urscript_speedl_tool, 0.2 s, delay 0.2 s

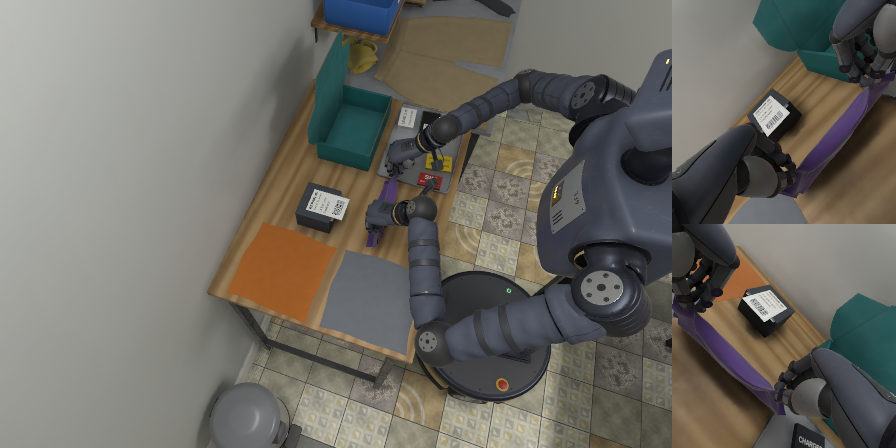R 174 1106 748, 0 100 0, -100 0 9, 0, tips 17 48 124, 22 59 126, 4 53 125, -13 50 122, -28 52 109. L 114 1106 576, 0 100 -1, 84 -1 -54, 0, tips 15 -39 126, 22 -53 126, 2 -50 126, -13 -47 122, -27 -49 109. Base. Camera 1217, -1 89 46, 100 1 0

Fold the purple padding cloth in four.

speedl(in_tool([0.000, 0.000, 0.000, 0.00, 0.00, 0.00]), a=5) # right
rq_move(255) # right
set_thumb([0.000, 0.000, 0.000]) # right
set_index([0.000, 0.000, 0.000]) # right
set_middle([0.000, 0.000, 0.000]) # right
set_ring([0.000, 0.000, 0.000]) # right
set_little([0.000, 0.000, 0.000]) # right
speedl(in_tool([0.000, 0.000, 0.000, 0.00, 0.00, 0.00]), a=5) # left
rq_move(254) # left
set_thumb([0.000, 0.000, 0.000]) # left
set_index([0.000, 0.000, 0.000]) # left
set_middle([0.000, 0.000, 0.000]) # left
set_ring([0.000, 0.000, 0.000]) # left
set_little([0.000, 0.000, 0.000]) # left
set_base([0.000, 0.000, 0.00])
